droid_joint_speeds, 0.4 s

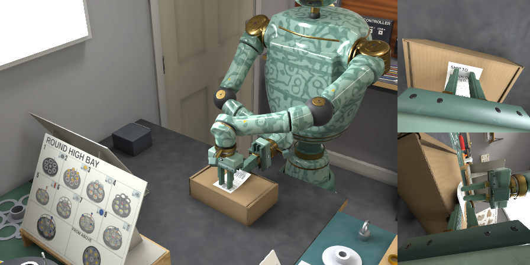R joints 52 4 -100 90 5 -115 47, 480 42 96, 99 -3 -17, 17 3 99, 12. L joints 78 3 -81 49 103 -102 81, 571 43 89, 1 0 -100, 6 -100 0, 24. Torso joints 389. Base. Camera 1475 885 1000, -59 -63 -50, -71 70 -4

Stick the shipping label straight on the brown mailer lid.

[-0.08, 0.03, 0.03, 0.13, -0.02, -0.13, -0.01, 0.89, 0.00, 0.00, 0.00, 0.01, 0.00, 0.00, 0.01, 0.78, 0.000, 0.000, 0.000, 0.000]
